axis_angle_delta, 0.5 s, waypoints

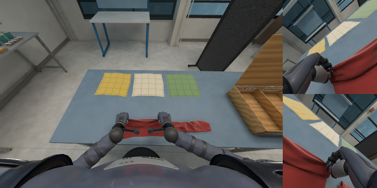R 373 -135 45, 19 0 -98, 98 -1 19, 0, tips 16 43 122, 21 56 125, 4 55 124, -13 53 122, -28 55 109. L 370 107 45, 19 -1 -98, -98 1 -19, 0, tips 15 -43 123, 21 -57 125, 4 -54 124, -13 -51 122, -28 -53 110. Base. Head 0 54. Camera 123 0 716, 58 0 -81, 0 -100 0

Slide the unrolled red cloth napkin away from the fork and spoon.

right position: -2.2 -0.1 0.9; rotation: 0.02 -1.00 0.00 4.5; thumb: 0.0 0.4 -0.2; index: -0.1 -0.5 -0.2; middle: 0.0 0.0 0.0; ring: 0.0 0.0 0.0; little: 0.0 0.0 0.0
left position: -2.2 0.1 0.8; rotation: 0.00 -1.00 0.00 4.4; thumb: 0.1 -0.7 -0.2; index: 0.0 0.6 -0.2; middle: 0.0 0.3 -0.1; ring: 0.0 0.1 0.0; little: 0.1 0.1 0.0
base: 0.0 0.0 0.0
head: -0.1 0.0
